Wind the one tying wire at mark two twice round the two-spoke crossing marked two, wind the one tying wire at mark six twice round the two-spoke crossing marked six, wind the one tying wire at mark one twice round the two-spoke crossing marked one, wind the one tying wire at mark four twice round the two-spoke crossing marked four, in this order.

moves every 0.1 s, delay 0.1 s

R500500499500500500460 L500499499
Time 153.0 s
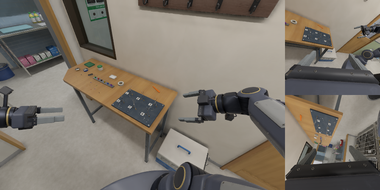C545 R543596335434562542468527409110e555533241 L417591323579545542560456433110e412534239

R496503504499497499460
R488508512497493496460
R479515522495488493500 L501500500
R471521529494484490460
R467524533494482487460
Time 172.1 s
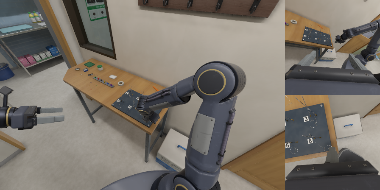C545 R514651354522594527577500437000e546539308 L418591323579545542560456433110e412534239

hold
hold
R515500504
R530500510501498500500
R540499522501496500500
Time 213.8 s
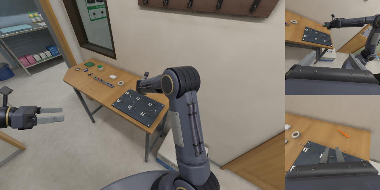C545 R506640416512570571599500483020e527550321 L417591323579545542560456433110e412534238

R512509550502503499500
R511523545502503499500
R509534536502503500500
R505535522502502500500
R503529510502502500500
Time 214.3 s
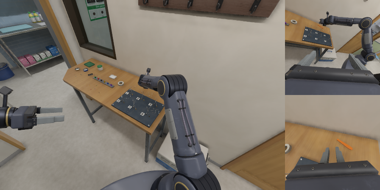C545 R512649441517568571597500477020e527567335 L418591323579545542560456433110e412534238

R500516502
R500505499
hold
hold
R501494496496499501493
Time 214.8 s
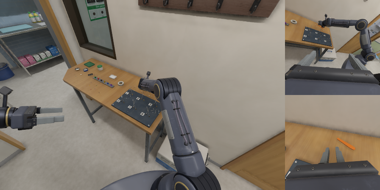C545 R512655443518567572597500475020e524573338 L418591323579545542560456433110e412534238

R502488492493498501500
R504479481489498502500
R505477469487497503500
R505475461486497503500
R506479458487497502500
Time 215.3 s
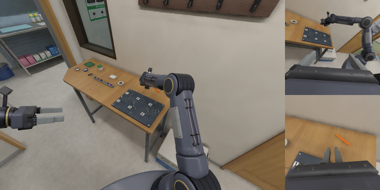C545 R513647434513578561598500479013e533566336 L418591323579545542560456433110e412534238

R505482457487497502500e528477483
R507485456487497503500
R507490458485497503500
R506495462485497503500
R504502476487497502500
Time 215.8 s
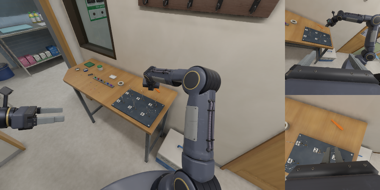C545 R516640413507591542599500485013e547554327 L417591323579545542560456433110e412534238

R503508489490497502500
R502519502494499501500
R502528507
R502528508
R502520506
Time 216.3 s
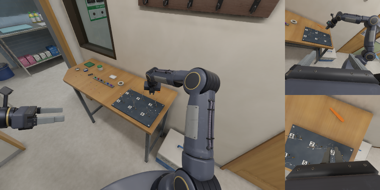C545 R517648411504595531599500488013e550558330 L417591323579545542560456433110e412534238

R501510503
hold
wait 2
R500499499500500500487
hold
hold
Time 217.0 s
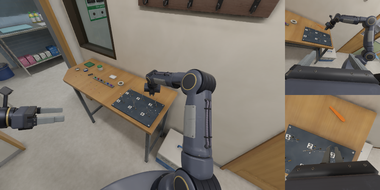C545 R517652412504595531599500487013e549561333 L418591323579545542560456433110e412534238

hold
hold
hold
R498498495501500500500
R494496487502501500500
R487494479503503500500
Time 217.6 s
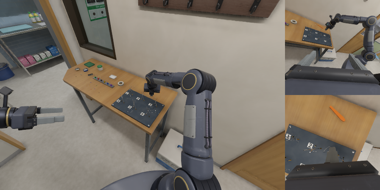C545 R516652411504595532599500487000e548560332 L417591323579545542560456433110e412534238

R479493473505504499500
R472493473505504499500
R465494477506505499500
R462496488505505499500e473498497
R460496499503504499500e473507504
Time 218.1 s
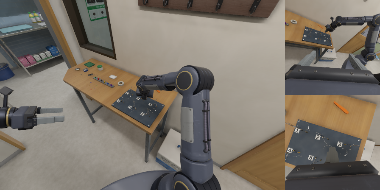C545 R503649400508591540598500480000e540552325 L418591323579545542560456433110e412534238

R463492510501503500500
R468486518
R483478521500501500500
R504472519
R520469519
